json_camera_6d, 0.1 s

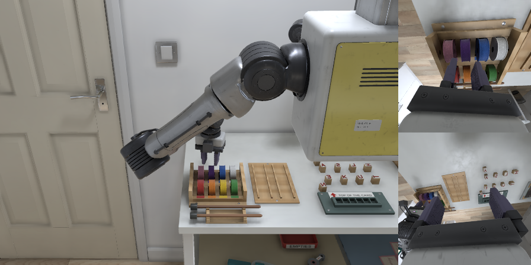R 344 -189 1350, 1 87 49, 100 -1 -1, 94. L 40 94 1311, 2 87 49, 97 11 -23, 32. Base. Camera 824, -1 -87 -49
{"right": {"position": [0.344, -0.189, 1.350], "rotation": [0.005, -0.486, 0.874, 1.000, -0.010, -0.011], "gripper": 0.094}, "left": {"position": [0.040, 0.094, 1.311], "rotation": [0.250, -0.479, 0.841, 0.968, 0.107, -0.227], "gripper": 0.032}, "base": [0.000, 0.000, 0.000]}

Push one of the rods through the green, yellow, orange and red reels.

{"right": {"position": [0.344, -0.189, 1.350], "rotation": [0.005, -0.486, 0.874, 1.000, -0.010, -0.011], "gripper": 0.094}, "left": {"position": [0.030, 0.100, 1.289], "rotation": [0.411, -0.449, 0.794, 0.912, 0.185, -0.367], "gripper": 0.032}, "base": [0.000, 0.000, 0.000]}
